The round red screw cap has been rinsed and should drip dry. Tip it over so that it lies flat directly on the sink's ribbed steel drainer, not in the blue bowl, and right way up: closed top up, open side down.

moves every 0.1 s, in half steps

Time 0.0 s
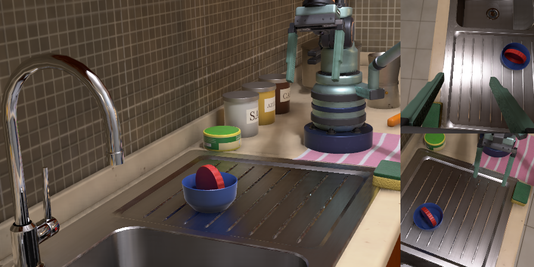C516 R550560553485589457411507545080

R500500500500500500475
R492504501500508496500
R482508501497522492500
R468512503497538486500
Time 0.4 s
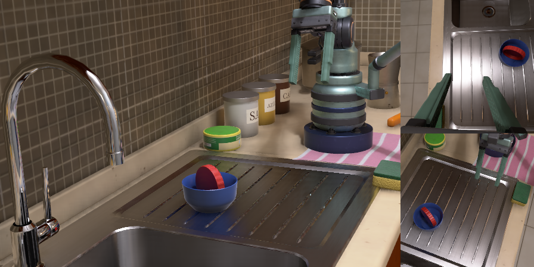C516 R548561553485589458415510552055

R456518503494552480500
R450522502494560476500
R446522502494562476500
R444522502494562478500
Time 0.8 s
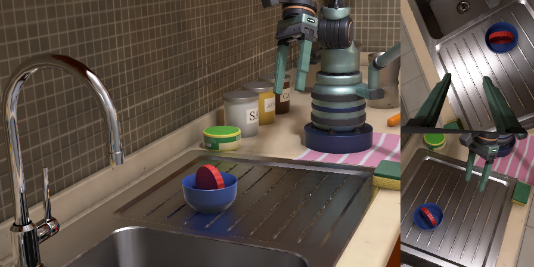C516 R537566553482591462452525584055

R444522504494562478500
R444522504496562478500
R444524504496562478500
R446526502496562478500
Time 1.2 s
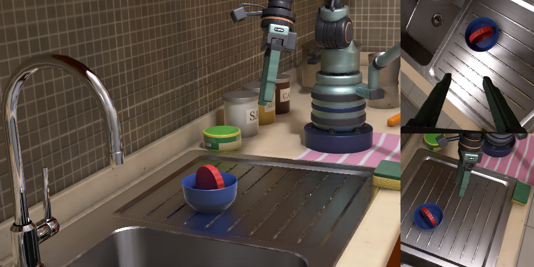C516 R526571554481593469499532595055

R444526502496562480500
R444528502496562480500
R444532502496564480500
R442536503496564480500
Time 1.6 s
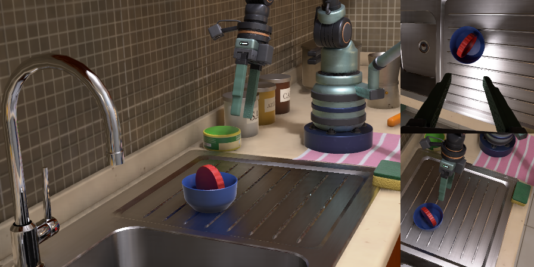C516 R514578554482595476547530583055

R442542501499562482500
R446548498499556484500
R452552498499548486500
R466548497499532492500
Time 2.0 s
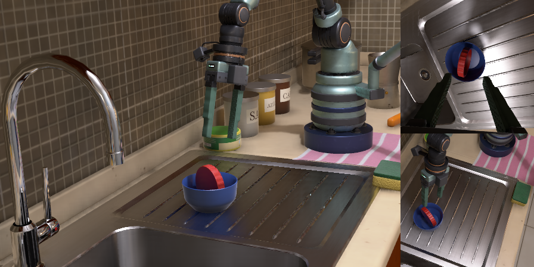C516 R504587553485597482576524560055

R480538496500516496500
R490524497500506498500
hold
hold
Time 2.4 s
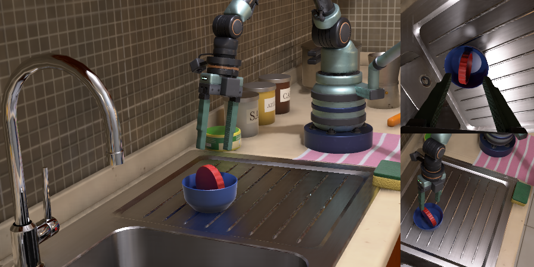C516 R501593552485597483581522554055

R500502500
R500516496
R499532490
R497544488498498502500
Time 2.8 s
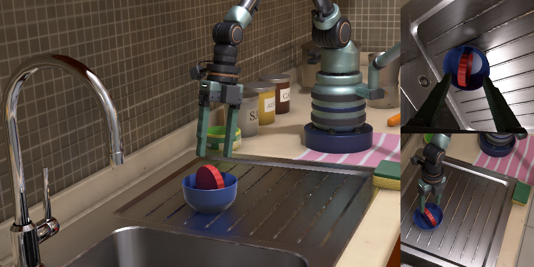C516 R501597551485597483581522554055

R495550488
R495542492
R496528494
R498514498
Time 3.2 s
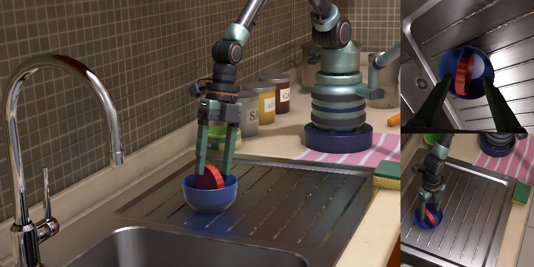C516 R500605550485597482581523555055

hold
R500500500
hold
R500500500500500500460
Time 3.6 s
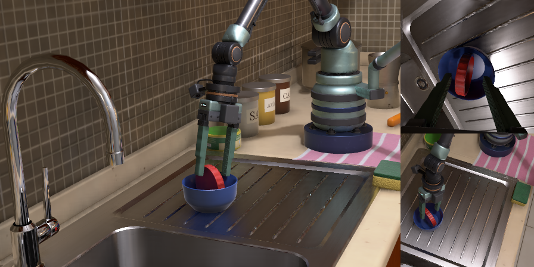C516 R500605550485597482581523555055

R500500500500500500460
R500500500500500500460
R500500500500500500481
hold
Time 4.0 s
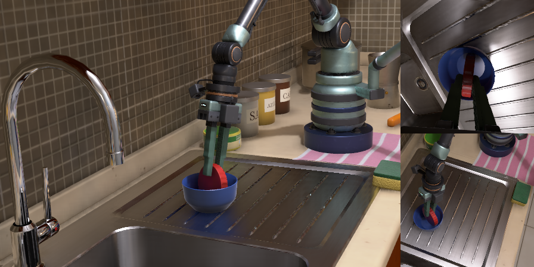C516 R500605550485597482581523555015

hold
R500496500
R500476500
R504452500498498502500
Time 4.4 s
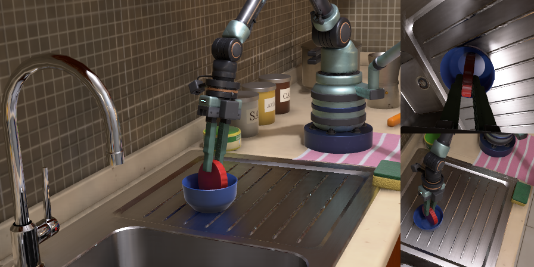C516 R500603550485597482581523555015

R518434497494492506500
R531428491491484511500
R545446488487480515500
R557472485485476517500
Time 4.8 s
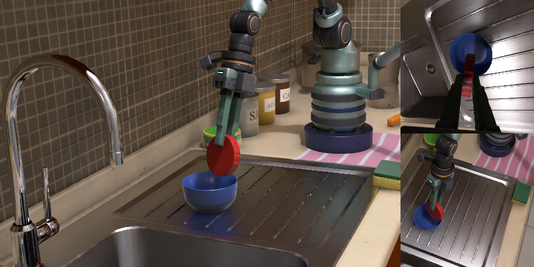C516 R508589548478593472571535561015

R563490485485474517500
R565500483485474517500
R567512483485474515500
R567522483485474515500
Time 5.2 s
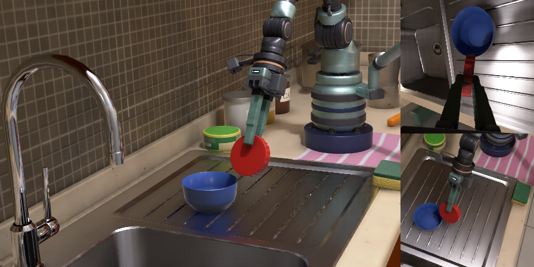C516 R521590545474586457552551569015

R565534481485474515500
R563544481483476515500
R551554486487480513500
R537556491491486509500
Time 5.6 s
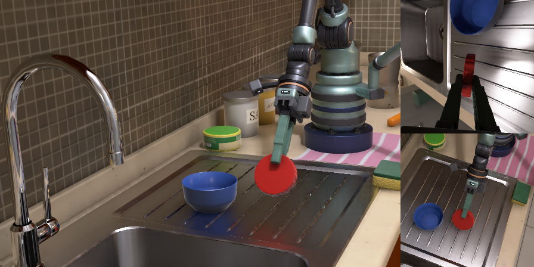C516 R532599542473579445536562570015

R522548494494492504500
R510534497
R504518500
R500504500
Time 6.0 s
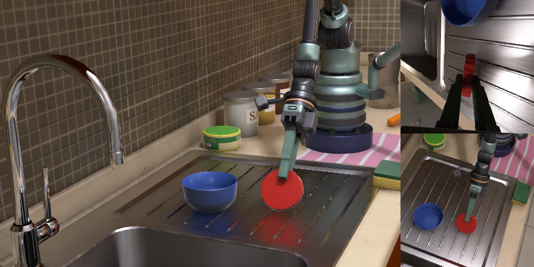C516 R535607541473577442532564570015

hold
hold
hold
hold
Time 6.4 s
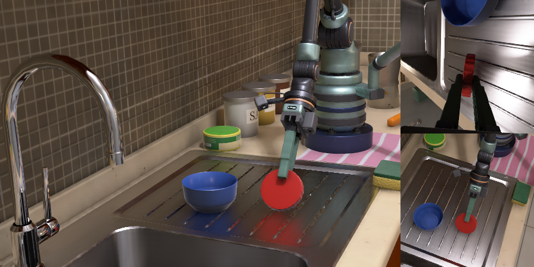C516 R534607541473577442532564570015

R500506500
R500510500
R500512500
R500510500
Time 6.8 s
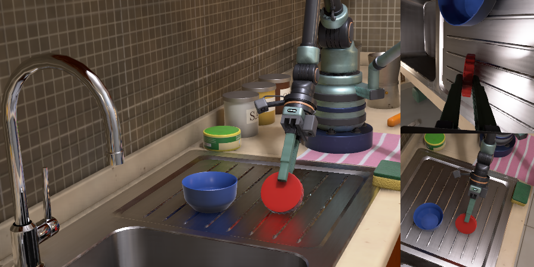C516 R535608541473577442532564570015

R500500500
hold
hold
hold
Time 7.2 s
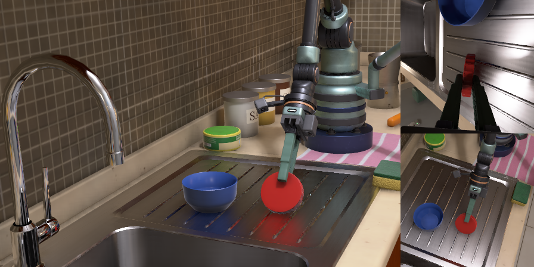C516 R535608541473577442532564570015

hold
hold
R500500500500500500540
R500500500500500500540
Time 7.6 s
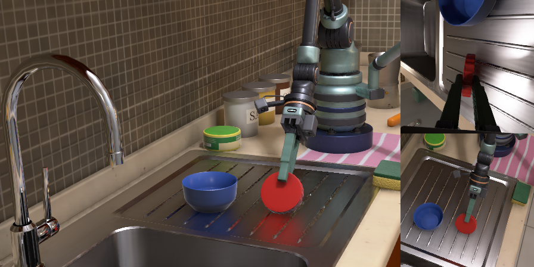C516 R535608541473577442532564570015

R500500500500500500540
R500500500500500500538
hold
hold
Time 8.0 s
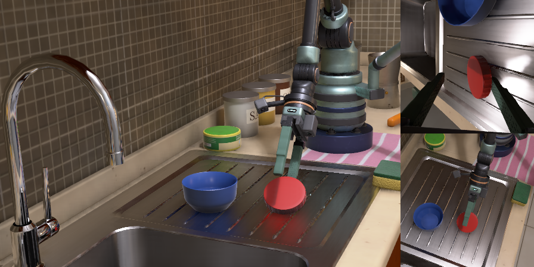C516 R535608541473577442532564570080

hold
R502506504
R505510510
R507514515
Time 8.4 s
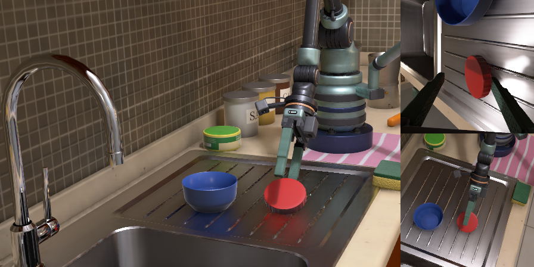C516 R535609543473577442532564570080

R507514515
R507512515
R507508517
R510504521
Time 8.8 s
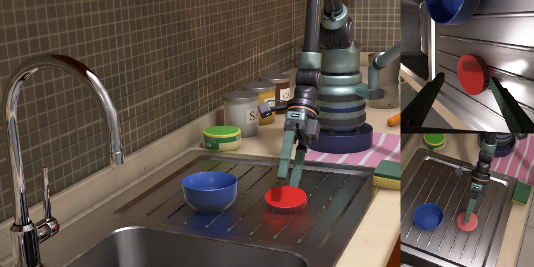C516 R537612546473577442532564570080

R510498523
R510486523502500500500
R510474523504500498500
R507452515508500497500
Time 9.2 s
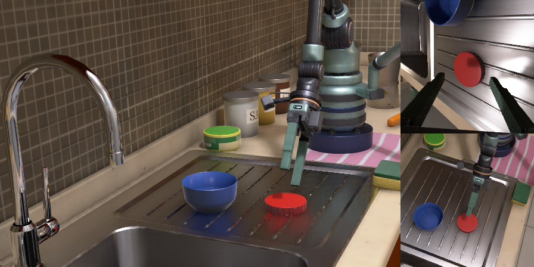C516 R539608552474578443533562571080

R505430510512500495500
R502420506512500495500
R502420502512500495500
R500428498512500495500
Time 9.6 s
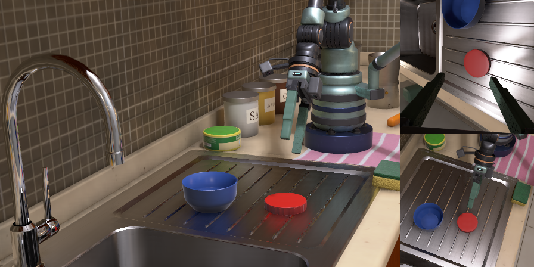C516 R539591552477584450535555576080

R500440498510500495500
R500456498508500495500
R500470498
R500484498502500500500
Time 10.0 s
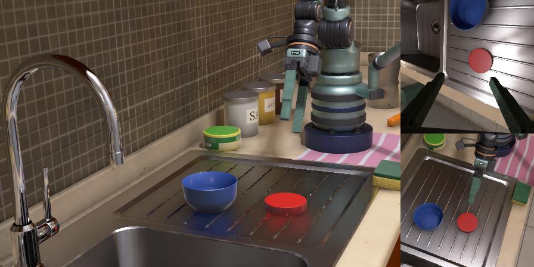C516 R539582552479586454536551578080

R500496500
hold
hold
hold
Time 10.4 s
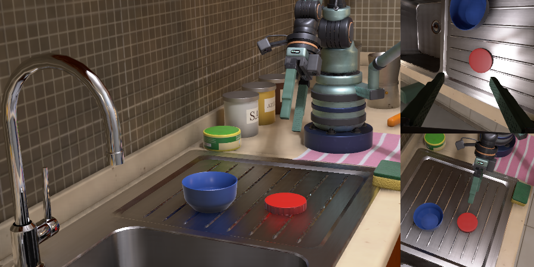C516 R539582552479586454536550579080

hold
R500500500
hold
hold
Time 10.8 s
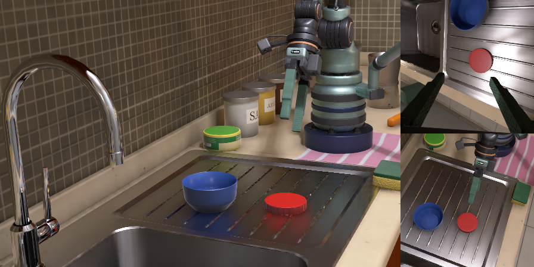C516 R539582552479586454536550579080

hold
hold
hold
hold
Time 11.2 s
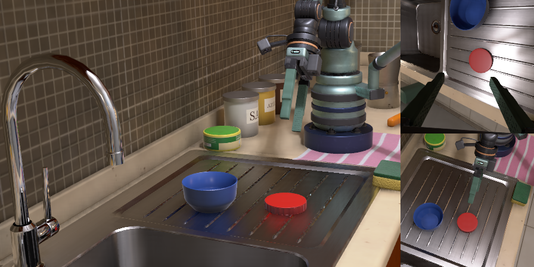C516 R539582552479586454536550579080

hold
hold
hold
hold
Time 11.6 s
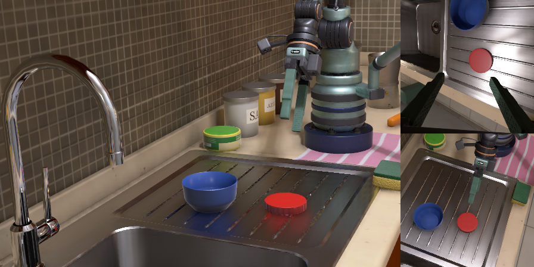C516 R539582552479586454536550579080

done
